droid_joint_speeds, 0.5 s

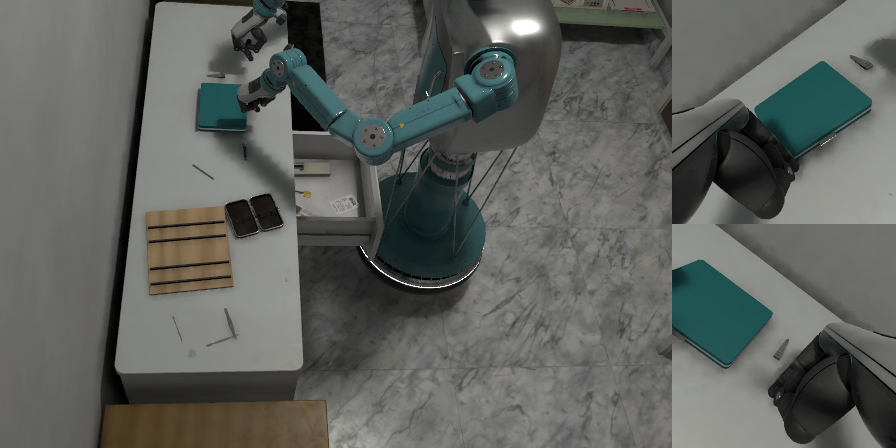R joints 73 26 -61 78 50 -75 48, 624 -126 247, -18 16 -97, 98 1 -18, 0, tips 21 44 81, 18 45 124, 6 44 75. L joints 74 21 -65 80 49 -77 56, 605 72 249, -20 -18 -96, -98 0 20, 0, tips 21 -44 80, 17 -48 125, 6 -44 74. Torso joints 256. Base. Camera 661 1360 1598, -14 -56 -82, -99 7 13

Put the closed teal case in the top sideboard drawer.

[0.20, -0.55, 0.00, -1.05, 0.01, 0.31, -0.38, 1.00, 0.000, 0.000, 0.000, 0.000, 0.000, 0.000, 0.000, 0.000, 0.000, 0.17, -0.26, 0.09, -1.03, 0.14, 0.37, -0.69, 1.00, 0.000, 0.000, 0.000, 0.000, 0.000, 0.000, 0.000, 0.000, 0.000, 0.000, 0.000, 0.000, 0.000]
